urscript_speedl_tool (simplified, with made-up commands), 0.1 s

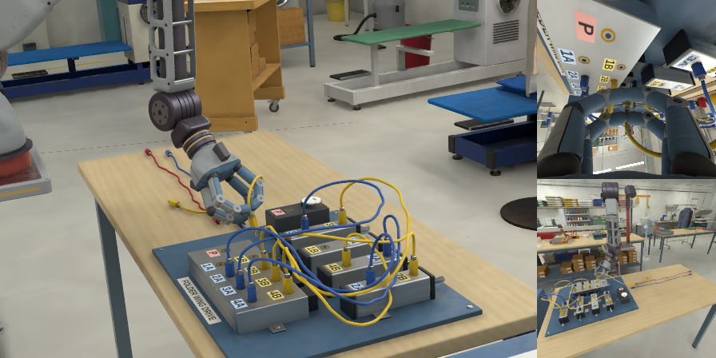R -78 548 1447, 50 72 -49, 72 -3 69, 0, tips 18 -4 131, 18 5 132, -18 7 131, -18 -7 131. Base. Camera 661, -2 31 95, 100 7 0

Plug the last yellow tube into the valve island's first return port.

speedl(in_tool([0.042, -0.013, 0.047, 0.00, 0.00, 0.14]), a=5)
rq_move(255)
set_thumb([0.000, 0.000, 0.000])
set_index([0.000, 0.000, 0.000])
set_middle([0.000, 0.000, 0.000])
set_ring([0.000, 0.000, 0.000])
set_base([0.000, 0.000, 0.00])
